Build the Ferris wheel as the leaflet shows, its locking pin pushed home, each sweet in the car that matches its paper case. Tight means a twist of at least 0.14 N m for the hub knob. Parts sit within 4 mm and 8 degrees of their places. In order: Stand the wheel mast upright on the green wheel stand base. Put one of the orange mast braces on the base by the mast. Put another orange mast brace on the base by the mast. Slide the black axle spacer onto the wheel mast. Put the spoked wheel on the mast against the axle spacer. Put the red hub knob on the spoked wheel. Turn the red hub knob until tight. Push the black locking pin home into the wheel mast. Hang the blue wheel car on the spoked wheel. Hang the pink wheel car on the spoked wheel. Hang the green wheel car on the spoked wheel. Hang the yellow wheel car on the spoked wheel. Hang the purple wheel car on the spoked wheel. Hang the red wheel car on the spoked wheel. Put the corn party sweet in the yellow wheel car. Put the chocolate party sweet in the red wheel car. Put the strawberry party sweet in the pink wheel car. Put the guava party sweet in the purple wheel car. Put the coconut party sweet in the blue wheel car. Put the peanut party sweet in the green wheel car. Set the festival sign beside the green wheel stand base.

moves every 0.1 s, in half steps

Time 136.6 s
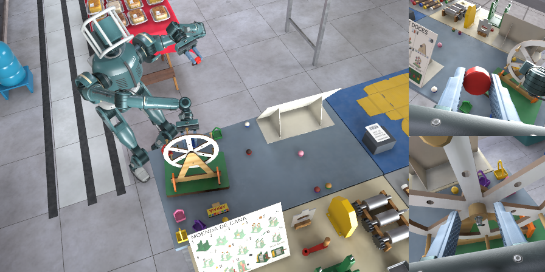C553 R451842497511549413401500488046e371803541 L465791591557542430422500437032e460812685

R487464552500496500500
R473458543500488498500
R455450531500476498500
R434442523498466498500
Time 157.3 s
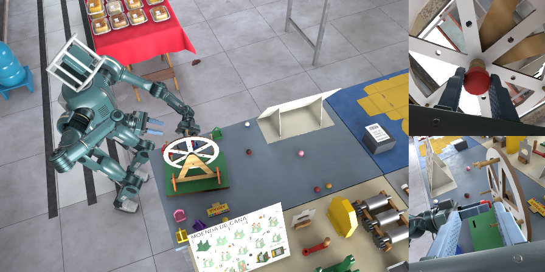C553 R422815502591542498498500400046e324789445 L451848498511503401581558510032e397857610

L502500488
L502500490502500492500
L500500494505502452500e494506484
L500500496510502408500
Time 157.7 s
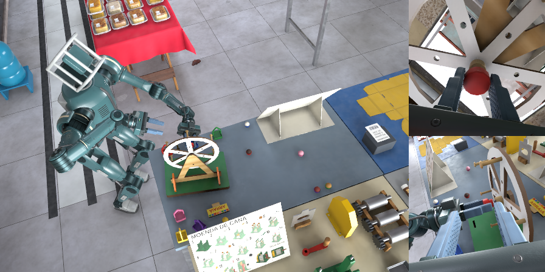C553 R422815502591542498498500400046e324789445 L451848497510503401592538511032e397857607

L500502498513502382500
L500500500515502376500
L500500500515502378500
L500500500513502378500
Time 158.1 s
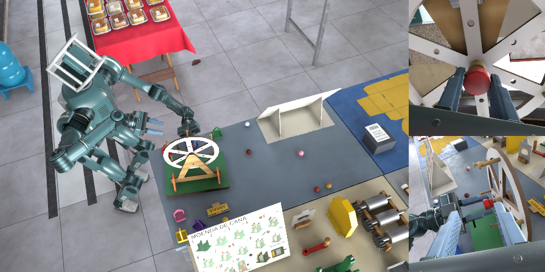C553 R422815502591542498498500400046e324789445 L451848496512504401588453509033e395859606

L500500500513504376500
L500500500515502376500
L500500500515502376500
L500502502513502378500
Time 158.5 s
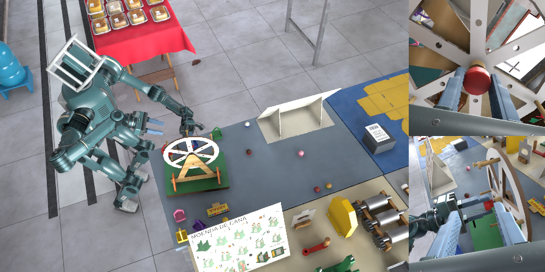C553 R422815502591542498498500400046e324789445 L451848496513503401520402499033e394861605

L500502502515504376500
L500502504515502378500
L502502504515502378500
L502502504515502376500e490510492
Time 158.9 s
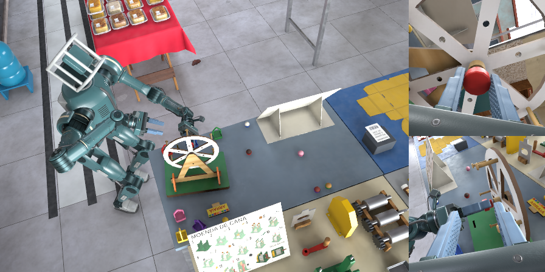C553 R422815502591542498498500400046e324789445 L451848497513502401437423490033e393863605

L502502502517502378500
L502502502515502378500
L502502504515502376500
L500502504515502376500
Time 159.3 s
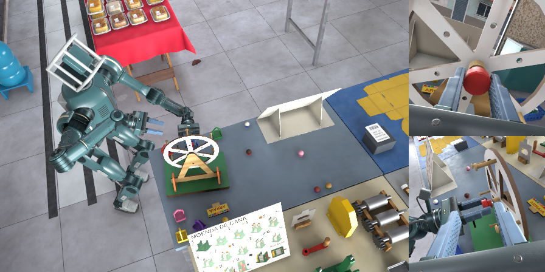C553 R422815502591542498498500400046e324789445 L451848498513501401401501487033e391864603

L500502504513502378500
L500502504513502378500
L500502502515504376500
L500502502517504378500
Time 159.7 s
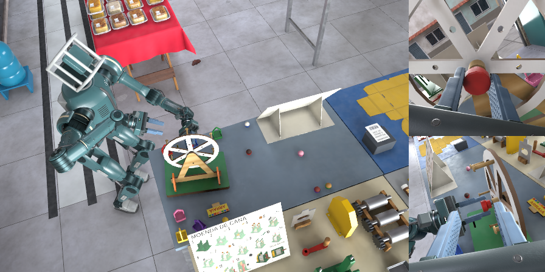C553 R422815502591542498498500400046e324789445 L451848498513500401438578492033e390865603

L500502502517504376500
L500504504516504384500
L500502502510504426500
L500502502507502470500
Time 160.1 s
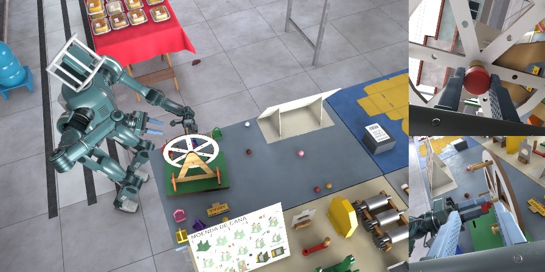C553 R422815502591542498498500400046e324789445 L451848499511500401498600500033e390865603

hold
hold
L500502500500500500526
hold
